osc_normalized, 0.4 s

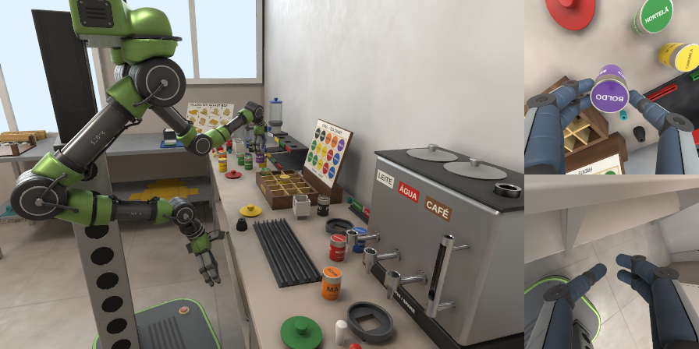R 175 -303 741, 14 -61 -78, -50 -72 48, 12, tips 0 -15 146, 12 14 147, -12 14 147. L 687 369 926, 0 0 -100, 80 60 0, 40, tips 0 28 145, 12 -30 146, -12 -29 146. Base. Camera -63 -1052 1358, 45 83 -34, 88 -47 0

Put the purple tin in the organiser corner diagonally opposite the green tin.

[0.000, 0.000, 0.000, 0.000, 0.000, 0.000, 0.81, 0.000, 0.000, 0.000, 0.000, 0.000, 0.000, 0.000, 0.000, 0.000, 0.011, -0.547, 0.104, 0.000, 0.008, -0.167, 0.59, 0.000, 0.000, 0.000, 0.000, 0.000, 0.000, 0.000, 0.000, 0.000, 0.000, 0.000, 0.000]
